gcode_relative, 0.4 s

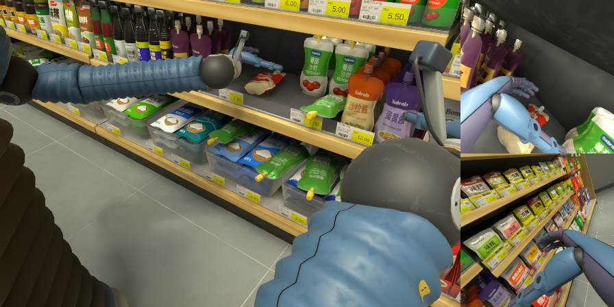R 797 -17 657, 45 86 -26, 89 -46 0, 116, tips 15 -27 139, 23 111 142, 6 111 142, -11 111 137. L 698 634 513, 91 33 -26, 34 -94 -1, 116, tips 15 27 139, 23 -111 142, 6 -111 142, -10 -111 138. Camera 468 -317 866, 10 81 -58, 99 -13 -2

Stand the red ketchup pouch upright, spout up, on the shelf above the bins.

T2 G91 G1 X5.4 Y12.2 Z-10.7 A-1.2 B4.6 C6.8 S116.2
